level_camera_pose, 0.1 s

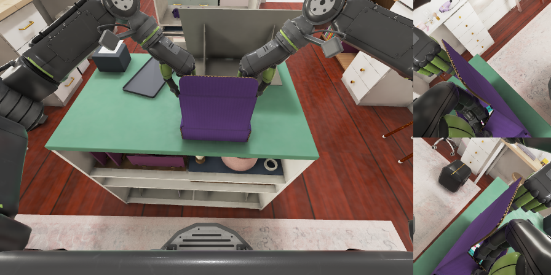R 119 330 366, 0 100 -4, -100 0 -9, 0, tips 15 37 124, 24 51 125, 6 51 124, -10 43 56, -22 42 51. L -70 329 375, 0 100 -4, -98 1 20, 0, tips 14 -39 124, 23 -55 125, 6 -51 124, -10 -43 55, -22 -42 50. Base. Head 0 55. Camera 1229, 0 82 57, 100 0 0
R530583341500600496400500491000t500500500i500500500m500500500r500500500l500500500 L483582344500600496402501520000t500500500i500500500m500500500r500500500l500500500 B500500500 E500500

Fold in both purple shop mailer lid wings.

R530582341500600496400500492000t503513495i498493497m500496498l501500501 L483582344499600496402500520000t500488496i500505499m500503499 E501500
